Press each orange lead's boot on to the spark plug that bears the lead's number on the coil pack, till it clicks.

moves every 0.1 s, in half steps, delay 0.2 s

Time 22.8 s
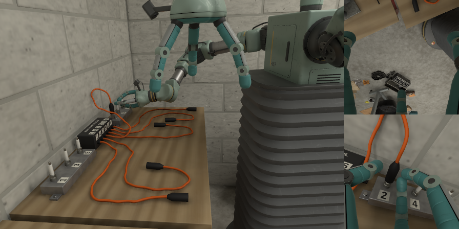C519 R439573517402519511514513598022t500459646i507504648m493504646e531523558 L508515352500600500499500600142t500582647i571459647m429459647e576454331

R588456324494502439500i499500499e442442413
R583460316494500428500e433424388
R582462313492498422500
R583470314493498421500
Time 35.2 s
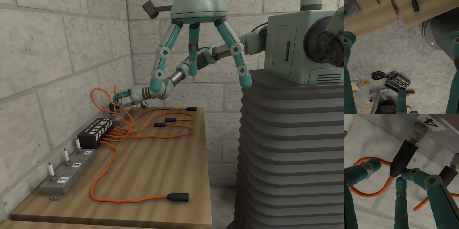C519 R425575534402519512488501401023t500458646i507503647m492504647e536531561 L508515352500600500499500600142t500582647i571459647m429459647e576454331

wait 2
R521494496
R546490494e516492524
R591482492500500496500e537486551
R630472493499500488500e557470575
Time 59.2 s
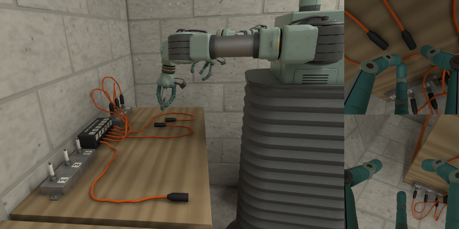C519 R536555581450583523463503407070t500457647i537522647m463521647e629507599 L487575506483599503485500401023t500541647i508496647m492496647e508508434

hold
hold
L502496496
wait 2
L500502496
L500514496499500502500
L500548496
L502578496
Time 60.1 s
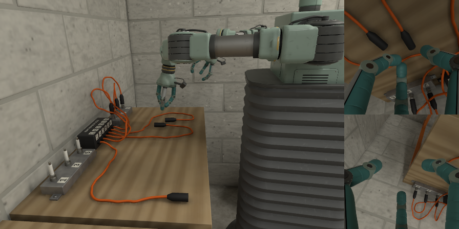C519 R536555581450583523463503407070t500457647i537522647m463521647e629507599 L487576505483599503485500401023t500541647i508496647m492496647e508509434

L502584496
L502570496
L502542496
hold
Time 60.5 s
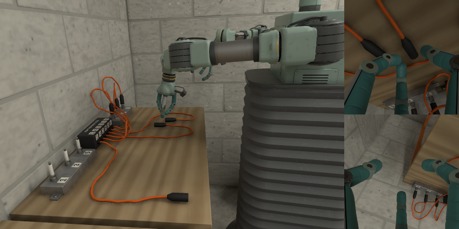C519 R536555581450583523463503407070t500457647i537522647m463521647e629507599 L487587505483598502485500401023t500541647i508496647m492496647e509516435

hold
hold
hold
L503514499t500495500i497502500m503502500
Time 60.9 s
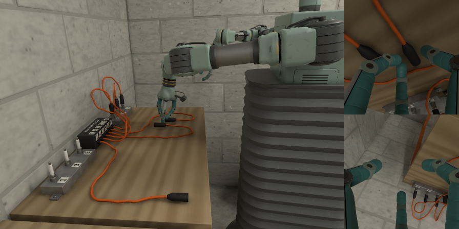C519 R536555581450583523463503407070t500457647i537522647m463521647e629507599 L487590505482598502485500401023t500541647i508496647m492496647e509518435

L504530502i496502500m504502500
L505540502t500494500i496502500m504502500
L504540502t500494499
L503528499t500494500
L503518499t500495500
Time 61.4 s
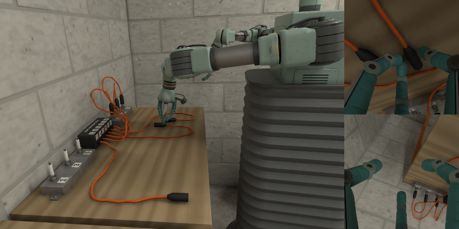C519 R536555581450583523463503407070t500457647i537522647m463521647e629507599 L487594506483598502485500401017t500535647i507497648m493497648e510522436

Lt500495500
Lt500498499i493503496m507503496
Lt500493498i486507492m514507492
Lt500486495i479511486m521511486
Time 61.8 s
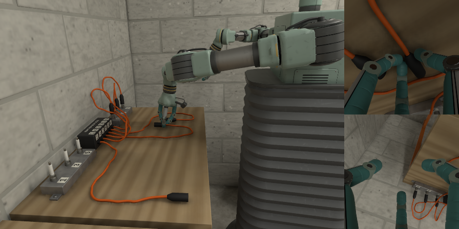C519 R536555581450583523463503407070t500457647i537522647m463521647e629507599 L487598506482598502486499401014t500530647i506497648m493497648e510524437

Lt500483493i476512482m524512482
hold
Lm525512482
hold
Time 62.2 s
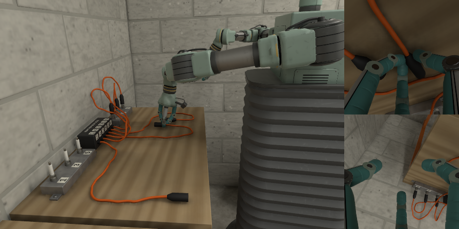C519 R536555581450583523463503407070t500457647i537522647m463521647e629507599 L487598506482598502485499401009t500528645i504502646m494499647e510524437

Lt500486495
hold
hold
L502478496t500477489i467514471m533517469
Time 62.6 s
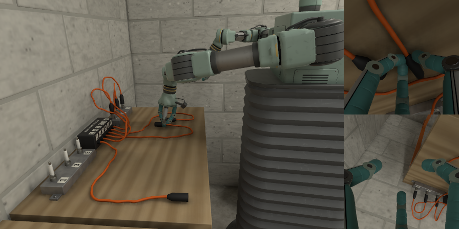C519 R536555581450583523463503407070t500457647i537522647m463521647e629507599 L487598506483598502485500401008t500526645i505502646m495499647e510524437

L501454494t500468482i460518456m541521454
L495408487500508500500i460518455m541521453
L487372475497520501500t500469482i459518455m542521453
L471358450492548509500
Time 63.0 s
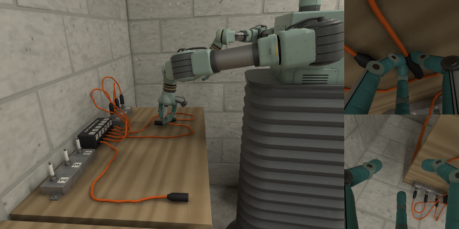C519 R536555581450583523463503407070t500457647i537522647m463521647e629507599 L487593506482598502485500401006t500524644i504503646m495500647e509521436

L458362427485578520500t500470482
L449394408476602531500
L443424401470614539500
L444454399462616547500
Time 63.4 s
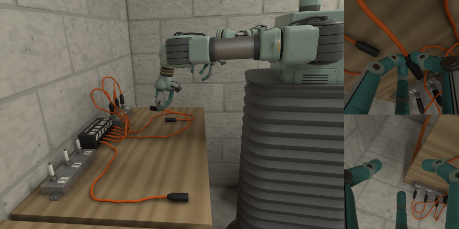C519 R536555581450583523463503407070t500457647i537522647m463521647e629507599 L481573497476597503455492411006t500523644i504503646m496500647e505508425

L444470399457616553500
L445480402449612556500
L445484402441610559500
L445484402434604561500
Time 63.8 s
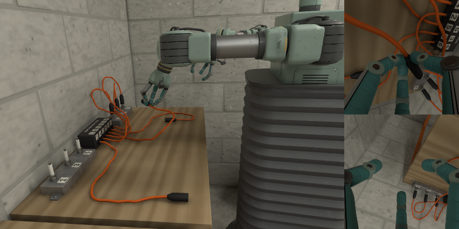C519 R536555581450583523463503407070t500457647i537522647m463521647e629507599 L472567482454589505419461457006t500523644i504503646m496500647e502508409

L445486402428600560500
L445486402421592561500
L445486402416588562500
L445486402409580563500
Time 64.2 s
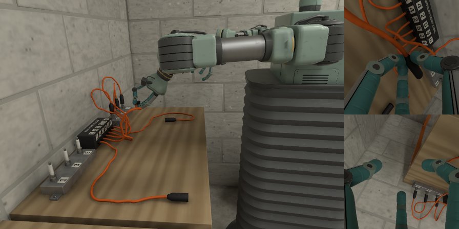C519 R536555581450583523463503407070t500457647i537522647m463521647e629507599 L462564468431572507430431519006t500523644i504503645m496500647e503509394

L445486402405574563500e515484421
L443486401400566565500
L439486399395558565500
L428486390393548565500
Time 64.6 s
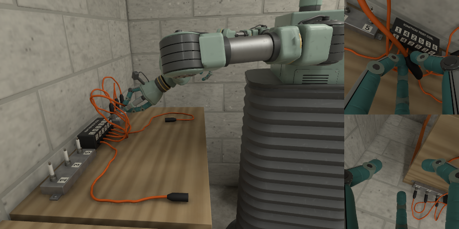C519 R536555581450583523463503407070t500457647i537522647m463521647e629507599 L453562453414550509472438573006t500523644i504503645m496500647e505508381

Re496498500 L412488383398540563500e521508433
Re495498502 L384490386419528552500e521518437
L363498399443518536500e518534453
Re494502499 L354506434467510521500e503530497
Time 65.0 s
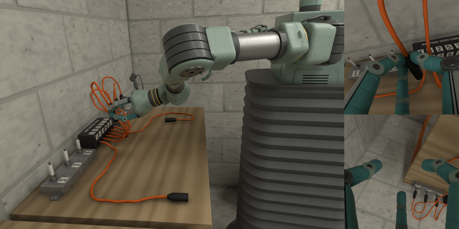C519 R536555581450583523463503407070t500457647i537522647m463521647e629507599 L440560436404525510506482598006t500523644i504503645m496500647e508507371

L360518465483504510500
L392526492
L429528504
L465518506
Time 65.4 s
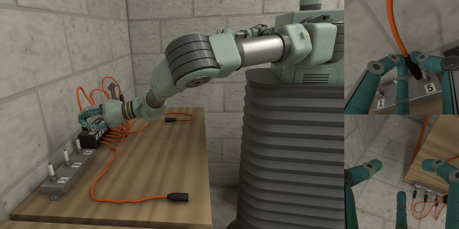C519 R536555581450583523463503407070t500457647i537522647m463521647e629507599 L418562428402518511511498599006t500523644i504503645m496500647e507512372

hold
hold
hold
hold
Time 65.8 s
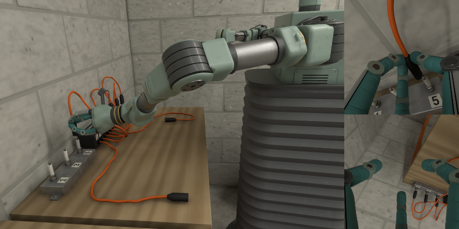C519 R536555581450583523463503407070t500457647i537522647m463521647e629507599 L413565429402518511511498599006t500523644i504503645m496500647e506514376

hold
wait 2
L503500499504500500500
L502500501510498498500
L502502501514498497500
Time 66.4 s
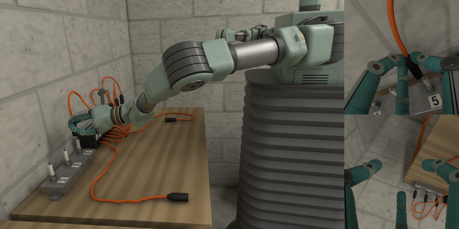C519 R536555581450583523463503407070t500457647i537522647m463521647e629507599 L413565429402518511511498599006t500523644i504503645m496500647e506514376

L501504503514498497500
L504510502
L502516501
L503522499
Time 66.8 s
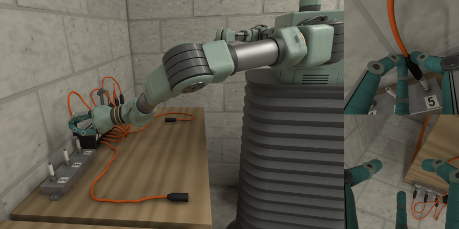C519 R536555581450583523463503407070t500457647i537522647m463521647e629507599 L413566430402519511510491599006t500523644i504503645m496500647e506515376

L503524499502500501500
L503528499i459519454m541522452
L503530499
L503532499
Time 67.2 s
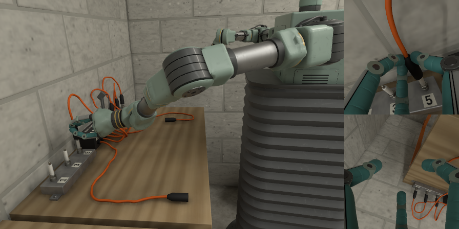C519 R536555581450583523463503407070t500457647i537522647m463521647e629507599 L413570430402518511510490599006t500524644i504502646m496499647e507518377

L503532499
L503536497
L506542496
L509550495
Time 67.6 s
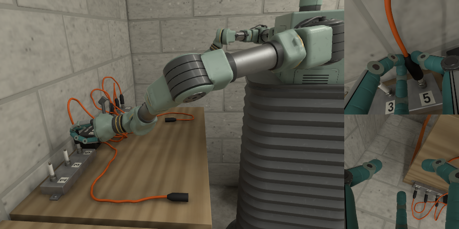C519 R537555581450583523463503407070t500457647i537522647m463521647e629507599 L413573430402517512510490599007t500525644i505502646m497498647e507522378

L508550497t500468481
L509554495m539524453
L507556494i457518452
L508554492m535524456
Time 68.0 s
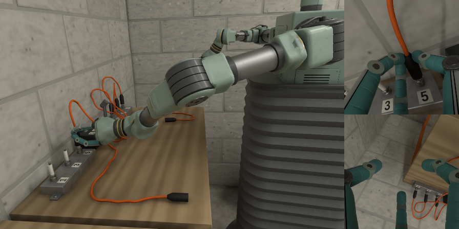C519 R537555581449583523463503407070t500457647i537522647m463521647e629507599 L414576430402515512510489599010t500527645i508504647m502497645e507525380

hold
hold
hold
L502526495
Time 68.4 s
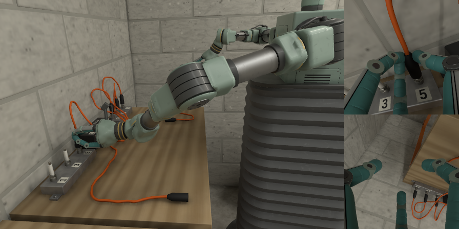C519 R537555581450583523463503407070t500457647i537522647m463521647e628507599 L414578430402515512510488599010t500527645i508504647m502498645e507527380

L501514494
L500500496
L498490495
L498488495
hold
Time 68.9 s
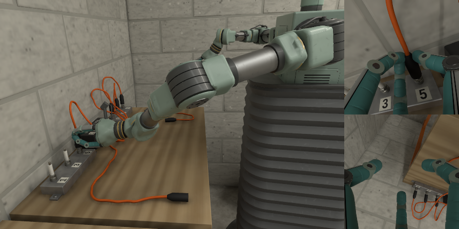C519 R536555581450583523463503407070t500457647i537522647m463521647e628507599 L414577430402517512510488599010t500527645i507504647m502497645e507525379

Li456517452
hold
hold
hold
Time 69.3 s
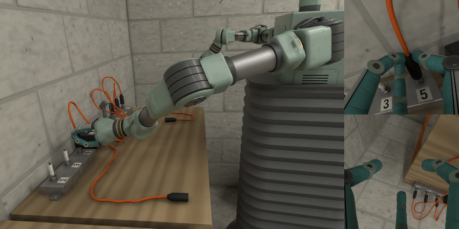C519 R536555581450583523463503407070t500457647i537522647m463521647e629507599 L414577430402519512510489599009t500527645i507504647m502497645e507524379

Lt500484493i467511473m523517475
Lt500518500i500492500m491499501
Lt500523499
Lt500524499
Lt500507501
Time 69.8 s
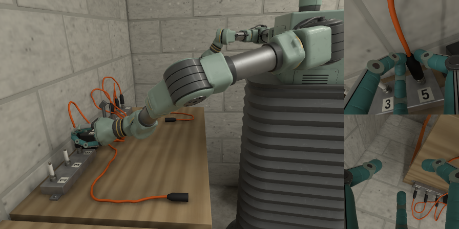C519 R536555581450583523463503407070t500457647i537522647m463521647e629507599 L413576430402518511510490599020t500540645i506502646m495495646e507523378

Lt500494502
Lt500491502m501500500
Lt500494501
hold
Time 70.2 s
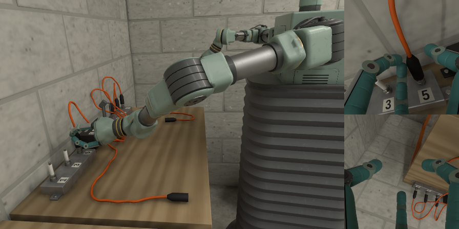C519 R536555581450583523463503407070t500457647i537522647m463521647e629507599 L413576430402518511510490599024t500544646i507497647m492496646e507523378

hold
hold
L520494494
L544490493
L589480497501500498500e511484455
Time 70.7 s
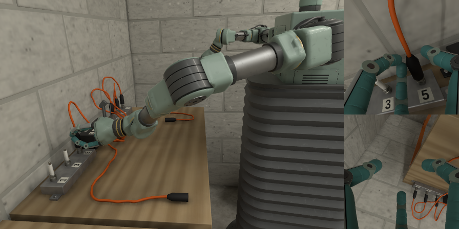C519 R536555581450583523463503407070t500457647i537522647m463521647e629507599 L414576430402518512510490599023t500541646i507496647m493496647e507523378

L627472510500500496500
L646464546498500484500
L646460586497498472500
L634456622495498456500
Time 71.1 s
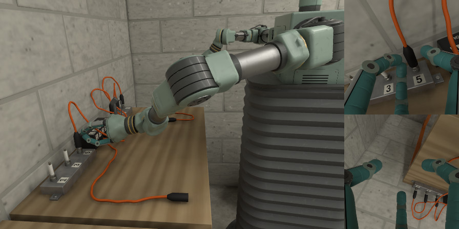C519 R536555581450583523463503407070t500457647i537522647m463521647e629507599 L429574431403521511509490599023t500541646i507496647m493496647e509521371

L627458643493498442500e466440592
L625460653489500430500e463422619
Re496500498 L624462655490500424500e469408637
L624468655489500421500e477414647
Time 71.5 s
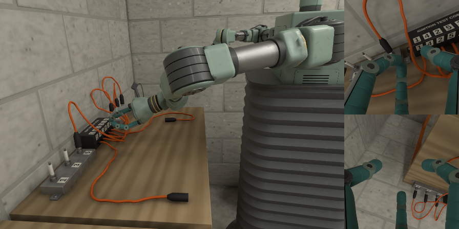C519 R536555581450583523463503407070t500457647i537522647m463521647e629507599 L448568450411545509506490599023t500541646i507496647m493496647e505513380

L625478653491498422500e488422656
L625488653491498420500e499440661
L623500654491498420500e510460662
L623508654492498422500e520484664
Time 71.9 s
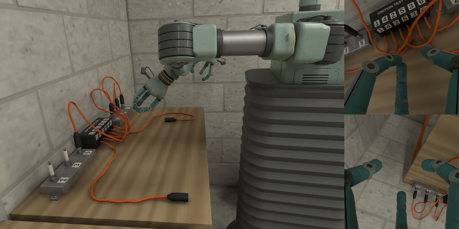C519 R536555581450583523463503407070t500457647i537522647m463521647e629507599 L467565474436577506502494600023t500541646i507496647m493496647e502501403

L621518653493498427500e529512663
L617538647493498440500e538538658
L609564635495498452500e545558646
L590594605498500471500
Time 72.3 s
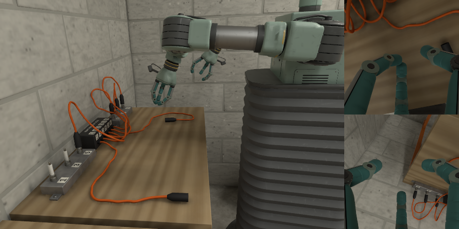C519 R536555581450583523463503407070t500457647i537522647m463521647e629507599 L486569498470595501499499600023t500541646i507496647m493496647e506499427

L565612572
L538602538501500494500
L519578517
L508546506
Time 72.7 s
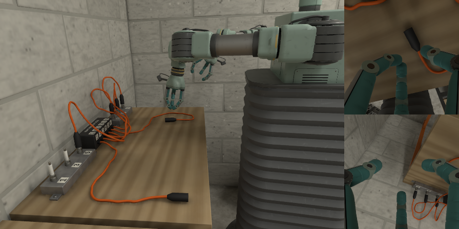C519 R536555581450583523463503407070t500457647i537522647m463521647e629507599 L498584512482598499499501600023t500541646i507496647m493496647e511511443

hold
hold
hold
hold
